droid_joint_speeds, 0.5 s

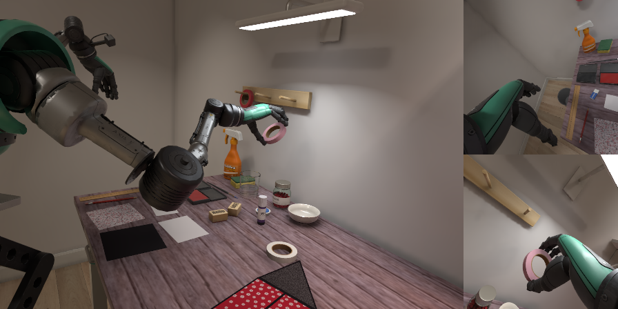R joints 12 54 6 103 -16 -64 67, 546 -605 288, 44 -57 -69, 41 -56 72, 70, tips 15 2 125, 21 87 125, 4 89 125, -12 85 122, -27 82 111. L joints 77 3 -48 97 30 -116 56, 501 -47 362, 0 0 -100, -100 0 0, 96, tips 15 12 123, 21 -106 124, 4 -106 125, -13 -107 122, -28 -104 102. Torso joints 265. Camera -421 -676 449, 95 19 -25, 21 -98 5

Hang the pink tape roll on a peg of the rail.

[0.41, -0.07, -0.40, -0.14, -0.69, 0.28, 0.21, 0.42, 0.000, 0.000, 0.000, 0.000, 0.000, 0.000, 0.000, 0.000, 0.000, 0.000, 0.000, 0.000, 0.000, 0.000, 0.000, 0.00, 0.00, 0.00, 0.00, 0.00, 0.00, 0.00, 0.00, 0.000, 0.000, 0.000, 0.000, 0.000, 0.000, 0.000, 0.000, 0.000, 0.000, 0.000, 0.000, 0.000, 0.000, 0.000, -0.001]
